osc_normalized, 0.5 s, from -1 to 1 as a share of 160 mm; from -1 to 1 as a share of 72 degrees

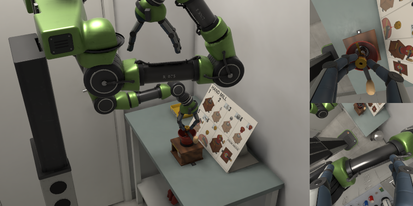R 245 -233 1626, 5 1 -100, 84 -54 4, 126, tips 0 -75 146, 12 74 147, -12 74 147. L 562 160 968, -6 2 -100, 92 -38 -6, 22, tips 0 21 146, 12 -17 147, -12 -19 147. Base. Camera -143 -1225 2103, 30 79 -54, 92 -38 -4

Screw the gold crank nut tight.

[0.004, 0.002, 0.000, 0.000, 0.000, 0.000, -1.00, 0.000, 0.000, 0.000, 0.000, 0.000, 0.000, 0.000, 0.000, 0.000, -0.001, -0.005, 0.000, 0.001, -0.001, -0.626, 0.96, 0.000, -0.152, -0.059, 0.000, 0.085, -0.047, 0.000, 0.079, -0.037, 0.000, 0.000, 0.000]
